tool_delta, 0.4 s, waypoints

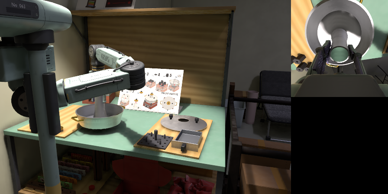R -239 323 1207, 0 100 1, 87 1 -50, 50. Base. Camera 1242, 0 25 97, 100 -1 0

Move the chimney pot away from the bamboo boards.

R480571515499499515489
